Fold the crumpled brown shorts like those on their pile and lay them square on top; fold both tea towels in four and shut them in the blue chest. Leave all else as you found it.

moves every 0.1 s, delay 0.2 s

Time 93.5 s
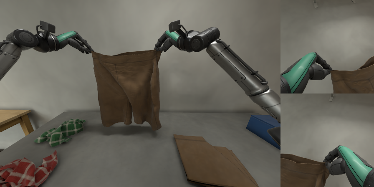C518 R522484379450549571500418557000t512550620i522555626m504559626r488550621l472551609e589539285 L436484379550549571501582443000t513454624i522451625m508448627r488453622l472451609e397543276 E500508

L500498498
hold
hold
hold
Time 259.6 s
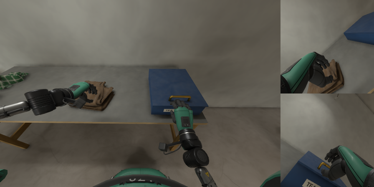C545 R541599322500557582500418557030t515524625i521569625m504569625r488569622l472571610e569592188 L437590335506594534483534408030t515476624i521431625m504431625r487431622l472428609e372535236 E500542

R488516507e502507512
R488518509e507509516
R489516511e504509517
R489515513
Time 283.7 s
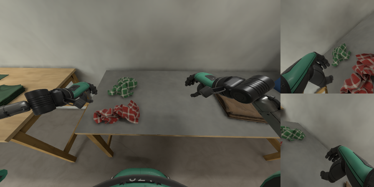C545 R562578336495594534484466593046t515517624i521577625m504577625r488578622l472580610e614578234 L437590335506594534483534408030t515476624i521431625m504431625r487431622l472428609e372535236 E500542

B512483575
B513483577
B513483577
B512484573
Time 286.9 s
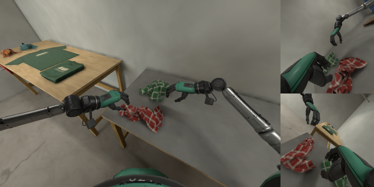C545 R547604344472595513414469539040t515519624i521574626m504574626r488575622l472577610e608579252 L482598325541588525427548452024t515473624i521434625m504433625r487434622l472431609e377548255 E500542

R492518504499483500500 L520512498502512498500
R491519504500482500500 L521515497501513498500
R490521503500481500500 L521518498501513497500
R490522503500481500500 L520521498501513496500
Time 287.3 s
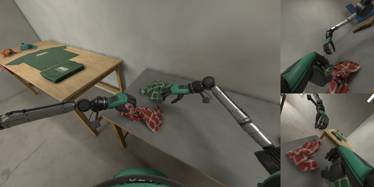C545 R543612345469595505406469517040t515519624i521574626m504574626r488575622l472577610e601581261 L490603324547586519421551467024t515473624i521434625m504433625r487434622l472431609e382553262 E500542

R490522502500482500500 L520524499502513496500
R490522502500482500500 L519525499502513496500e521530508
R491519501500484499500 L516522499501511497500e519523508
R494515501500487499500 L511517500501508498500
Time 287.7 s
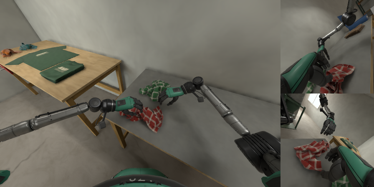C545 R539621346469595497405469492040t515519624i521574626m504574626r488575622l472577610e592581271 L499612323555583511419556483024t515473624i521434625m504433625r487434622l472431609e390567264 E500542

R497509500500492500500 L506510500501505499500
R499503499500497500500 L502504500
hold
R500500500 L500500499
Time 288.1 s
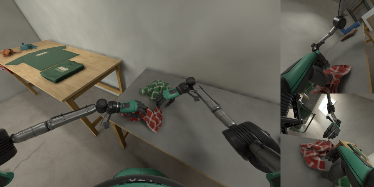C545 R537625346469595493407469480040t515519624i521574626m504574626r488575622l472577610e587580276 L502617323557582507419558490024t515473624i521434625m504433625r487434622l472431609e394572266 E500542

hold
hold
hold
hold
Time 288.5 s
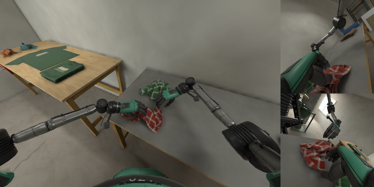C545 R537625346470595493407469480040t515519624i521574626m504574626r488575622l472577610e586580276 L502617323557582507419558490024t515473624i521434625m504433625r487434622l472431609e394572266 E500542

R500499499
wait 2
R499503500500500499500 L500502500
R499506501 L500505500
R499510501501500498500 L501508500
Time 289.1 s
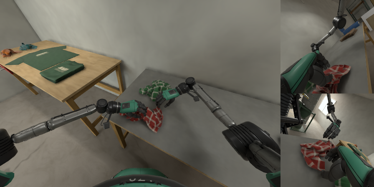C545 R537625346470595493407469480040t515519624i521574626m504574626r488575622l472577610e587580276 L502617323557582507419558490024t515473624i521434625m504433625r487434622l472431609e394572266 E500542

R499512501501500496500 L502510501
R498514501501500495500 L503511501
R498514501501500496500 L504511501
R497514501501500496500 L505511501
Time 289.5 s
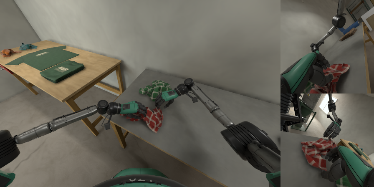C545 R537630346474596494406473480040t515519624i521574626m504574626r488575622l472577610e585580277 L503621323557582507419558490024t515473624i521434625m504433625r487434622l472431609e396574266 E500542

R497514501501500496500 L507510502
R496511501 L510508502
R497510500 L513506502
R497507499 L514504502
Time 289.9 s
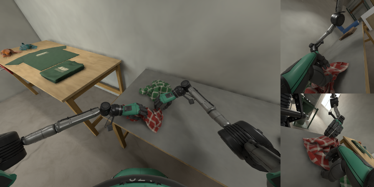C545 R536635347479598495405479479040t515519624i521574626m504574626r488575622l472577610e583581278 L505625324557582507419558490024t515473624i521434625m504433625r487434622l472431609e399577267 E500542

R497506498 L514503502
R497503498 L511502501
R497503499 L508501500
R498503499
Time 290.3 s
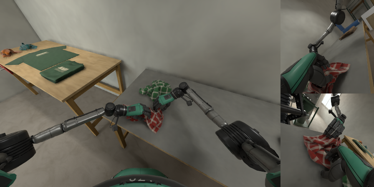C545 R534638347479598496404479479041t515519624i521574626m504574626r488575622l472577610e582582278 L511627325557582507419558490024t515473624i521434625m504433625r487434622l472431609e403579269 E500542

L502500501
Rt500502500 L500500501
hold
hold
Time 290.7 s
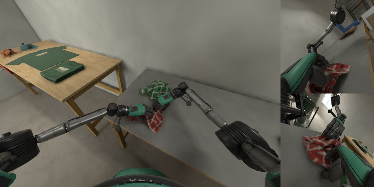C545 R534638347480598496404479479041t515518624i521574626m504574626r488575622l472577610e582582278 L512627325557582507419558490024t515473624i521434625m504433625r487434622l472431609e404580269 E500542

hold
Rt500506500i500494500m500494500r500494500l500497500 L500498499504497501500e495495500
Rt500508500i500492500r500491500l500494500 L501495499508494501500
Rt500511500i500494500m500494500r500494499l500490500 L501493498510493501500
Rt500511500i500494500m500494500r500494499l500489500 L502495498510493501500
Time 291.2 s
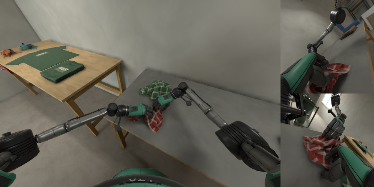C545 R534638347480598496404480479036t515520624i521571626m504571626r488572622l472576610e582582278 L512627325556582512419557490024t515473624i521434625m504433625r487434622l472431609e402578269 E500542

Rt500510500i500494500m500494500r500494500 L504497498510493502500
Rt500504500i500494500m500494500r500496500l501493499 L506500498510493502500
R500500500500500500500t500504500i500494500m500494500r500495500l501493499 L507500498510493501500
Rt500504500i500494500m500494500r500495500l500494500 L507501498509494501500
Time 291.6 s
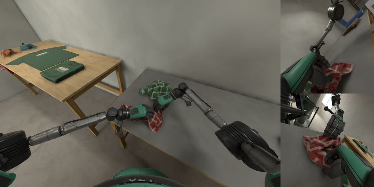C545 R534639347480598495404479479016t515533624i521563626m504564626r488564622l472564610e582582278 L513625325552580528418557490024t515473624i521434625m504433625r487434622l472431609e400577268 E500542

Ri500494500m500494500r500495500l500495500 L506502499506496500500
Rt500505500i500493500m500494500r500495500l500495500 L505504500503498500500
Rt500505500i500493499m500493499r500495500l500495500 L504507500
Rt500505500i500493499m500493499r500495500l500495500 L503505501
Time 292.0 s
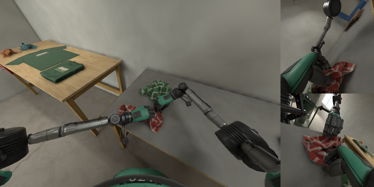C545 R534639346480598495404479479005t515537624i521556626m504556626r488558622l472557609e582582277 L516626325549577540419557490024t515473624i521434625m504433625r487434622l472431609e400576269 E500542

Rt500506500i500493499m500494500r500495500l500495500 L502504500
Rt500508499m500495500r500495500
Rt501510497i499493498m501497499r500494500
Rt503526489i498485494m501493496
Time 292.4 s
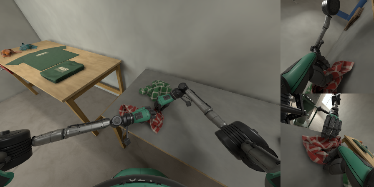C545 R534639346480598495404479479000t515539626i522552626m503550626r488552622l472550609e582582278 L517628325549577541419557490024t515473624i521434625m504433625r487434622l472431609e402578269 E500542

Rt505538480i497477490m501490494
Rt505541476i496476488m501488493
Rt505540477i495476488
hold
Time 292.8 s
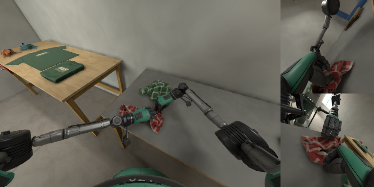C545 R534639346480598495404479479000t515542625i522551626m502548626r488547622l472549609e582582277 L517628325549577541419557490024t515473624i521434625m504433625r487434622l472431609e402578269 E500542

hold
L501498500
Rt505539478 L503496499498501503500
L502494500496502506500
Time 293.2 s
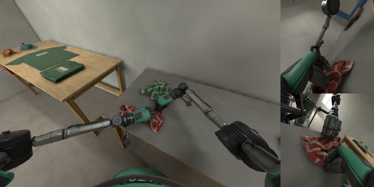C545 R534639347480598496404479479000t515543625i522551626m505549626r488547622l472549609e582582277 L517628325549577541419557490024t515473624i521434625m504433625r487434622l472431609e402577269 E500542

L500493503494503509500
L500493502493503510500
L500492502492503511500
L500492501492503512500
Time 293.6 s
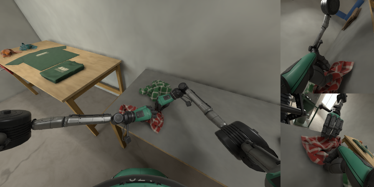C545 R534639346480598495404479479000t515543625i522551626m505549626r488547622l472549609e582582277 L517626325543583535414549489024t515473624i521434625m504433625r487434622l472431609e404557286 E500542

L500493502494503511500
L499495502497501507500
hold
hold
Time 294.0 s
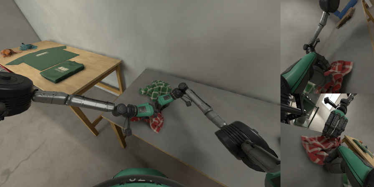C545 R534639346480598496404479479000t515543625i522551626m505549626r488547622l472549609e582582277 L517624326531591526407535488024t515473624i521434625m504433625r487434622l472431609e412539295 E500542

hold
L505502501
L510505503
L508508503
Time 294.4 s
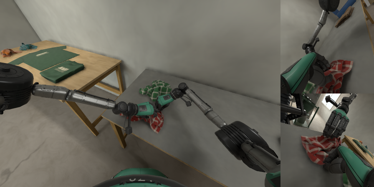C545 R534639347480598496404479479000t515543625i522551626m505549626r488547622l472549609e582582278 L516624326530592525407534488024t515473624i521434625m504433625r487434622l472431609e414538296 E500542

L503509501
L499509500
L499509500
L499510500
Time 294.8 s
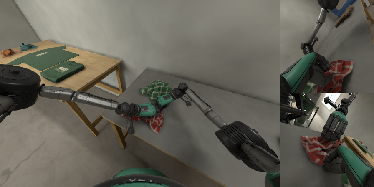C545 R534639346480598495404479479000t515543625i522551626m505549626r488547622l472549609e582582277 L519627326530592525407534488024t515473624i521434625m504433625r487434622l472431609e415542296 E500542

L500509500
L500506500
hold
hold
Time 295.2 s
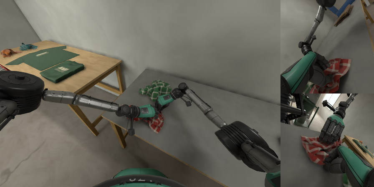C545 R534639346480598496404479479000t515543625i522551626m505549626r488547622l472549609e582582277 L519631327530592525407534488024t515473624i521434625m504433625r487434622l472431609e415546296 E500542

hold
Lt500498500i500501500m500502500r500503500l500503500
L499500500t500495500i500504500m500505500r500506500l500505500
L499501500m500505500r500506500l500506500
L499501500t500496500i500504500m500505500r500506500l501506500
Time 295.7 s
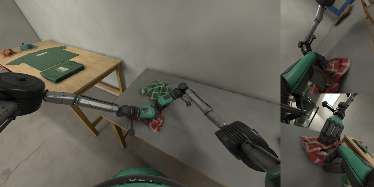C545 R534639346480598496404479479000t515543625i522551626m505549626r488547622l472549609e582582277 L519631327530592525407534488022t515472624i521435625m504434625r487435622l472433609e415546295 E500542

L499501500t500496500i500504500m500505500r500506500l501506500
L498501500t500496500i500504500m500505500r500506500l500506500
Lt500496500i500505500m500505500r500506499l500505500
Lt500496500i500505500m500505500r500506499l500505500
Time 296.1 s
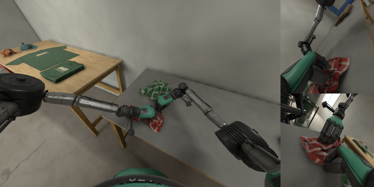C545 R534639346480598496404479479000t515543625i522551626m505549626r488547622l472549609e582582277 L518632327530592525407534488011t515466624i521440625m504441626r487443622l473440609e415546295 E500542

Lt500496500i500505500m500506500r500506500l500506500
Lt500496500i500505500m500506500r501505500l500506500
Lt500495500i500505500m500506500r501504500l500505500
Lt500494500i500506499m500506499
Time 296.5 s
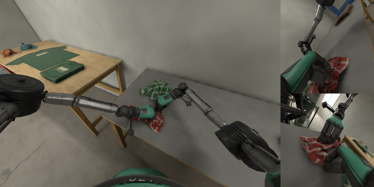C545 R534639346480598496404479479000t515543625i522551626m505549626r488547622l472549609e582582277 L518632327530592525407534488000t515462624i521446626m504447626r487450622l472447610e415547295 E500542

Lt500492499i500507498r500501500
Lt501488497i499507498
Lt503473489i498514495m501508496
Lt505460479i497522490m502512493
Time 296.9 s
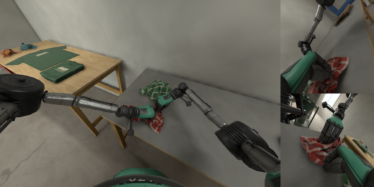C545 R534639346480598496404479479000t515543625i522551626m505549626r488547622l472549609e582582278 L518632327530592525407534488000t514462626i522448626m504451626r488453622l472451610e415547295 E500542

R500496500 L500495499t506457476i497524488m502513492
R501491500 L499490499
R502483500 L497482499t508462478m503512493
R503476500 L496476498
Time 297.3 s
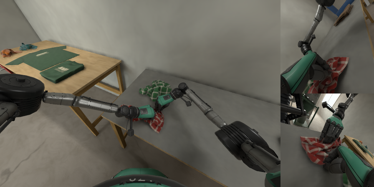C545 R534638346480598495404479479000t515543625i522551626m505549626r488547622l472549609e582582277 L518631326530592525407534488000t512456624i521452625m502452626r488453622l472451610e415544295 E500542

R504472501500501500500 L494471497499501498500
R505471502500503501500 L493472495497501495500t507463478
R506471502499504502500 L492474494495501491500m500514492
R507472503499505502500 L490475493494500488500
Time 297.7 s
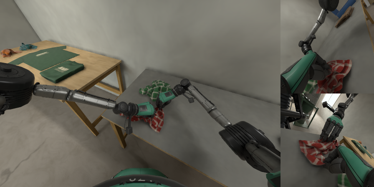C545 R535628347480598496404479480000t515543625i522551626m505549626r488547622l472549609e586580277 L516621325532592524407535488000t513456624i522452625m505451626r488453622l472451610e409538294 E500542

R508472504500506502500 L488476492493500487500
R509473505500507502500 L487477490494500487500
R508477504500506502500 L489482491495500488500
R507482504499504502500 L491487492496500491500
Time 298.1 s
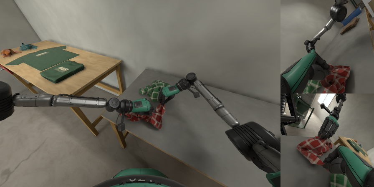C545 R538617348477597497404476488000t516543625i522551626m505549626r488547622l472549609e590579275 L513610322546587517414549485000t513456624i521452625m504451626r488453622l472451610e396549282 E500542

R504489502 L495493495497501494500
R502495502500501501500 L498496498
hold
hold
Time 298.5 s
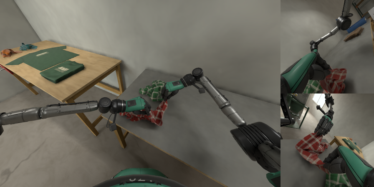C545 R540610350474597498404474493000t516543625i522551626m505549626r488547622l472549609e592578275 L510606319556582512420557483000t513456624i521452625m504451626r488453622l472451610e392556275 E500542

R500500499
hold
hold
Le500505498
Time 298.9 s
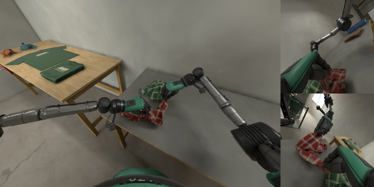C545 R540610350474597498404474493000t516543625i522551626m505549626r488547622l472549609e592578275 L510605319556582512420557483000t513456624i521452625m504451626r488453622l472451610e392556275 E500542

Re503497501 Le500511494
Le500515492
L500500500e500516490
Le501519489
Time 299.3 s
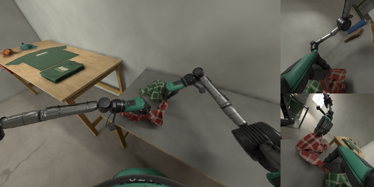C545 R541610350474597498404474493000t516543625i522551626m505549626r488547622l472549609e593577275 L510605319556582512420557483000t513456624i521452625m504451626r488453622l472451610e392559273 E500542

Le502521487
Le504523486
Le505523485
Le507525484
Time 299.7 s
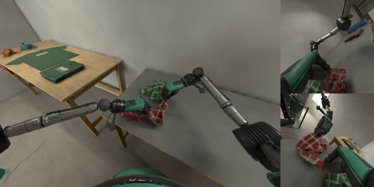C545 R541610350474597498404474493000t516543625i522551626m505549626r488547622l472549609e593577275 L510605319556582512420557483000t513456624i521452625m504451626r488453622l472451610e393568268 E500542

R500499500 L500500500500498501500e506521486
R501498501500501500500 L500499500499495501500
R502494503500502501500 L500497500499491502500
R503491505500502502500 L499495500498487503500
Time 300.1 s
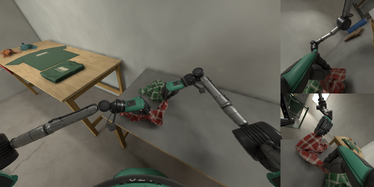C545 R541610350474597498404474493000t516543625i522551626m505549626r488547622l472549609e593577275 L510605319555582513420557480000t513456624i521452625m504451626r488453622l472451610e394575263 E500542

R503489505500503502500 L499492499498484503500
R502487505500503502500 L498490500497482502500
R502486504500503502500 L496488502497481503500
R502484504500503502500 L494487504498481503500
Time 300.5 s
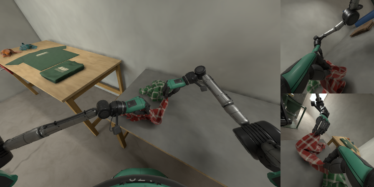C545 R542606352472596499404472497000t516543625i522551626m505549626r488547622l472549609e593576275 L509603319548585521424553463000t513456624i521451625m504451626r488453622l472451610e393575260 E500542

R503484504500504502500 L493486505498481503500
R503483505500504503500 L493486505498481503500
R502483504500503503500 L492484506498482504500
R501481503500503502500 L492483506497482504500
